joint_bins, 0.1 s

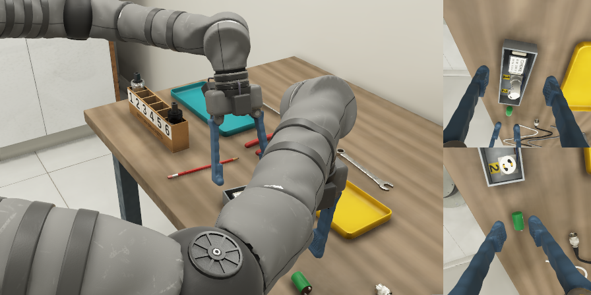R joints 73 22 -77 75 -144 112 -78, 609 -107 874, 0 0 -100, 100 5 0, 36. L joints 72 35 -77 85 -119 90 113, 592 113 884, 2 -34 -94, 100 5 0, 86. Camera 308 -609 1419, 27 81 -53, 95 -32 0

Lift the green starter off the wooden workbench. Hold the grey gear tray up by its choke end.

125 127 128 126 128 124 128 74 125 125 127 125 127 125 128 178
